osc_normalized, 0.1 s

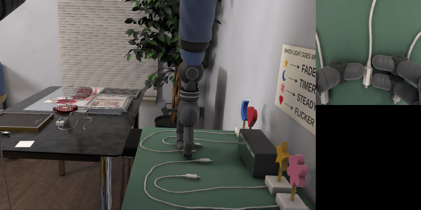R 298 -714 2, 0 0 -100, 97 25 0, 9, tips 0 -17 158, 15 15 160, -15 15 160. Camera -593 -825 402, 94 22 -26, 24 -97 3

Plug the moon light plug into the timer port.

[0.000, 0.000, 0.000, 0.000, 0.000, 0.000, 0.97, 0.000, 0.000, 0.000, 0.000, -0.008, 0.000, 0.000, -0.007, 0.000]
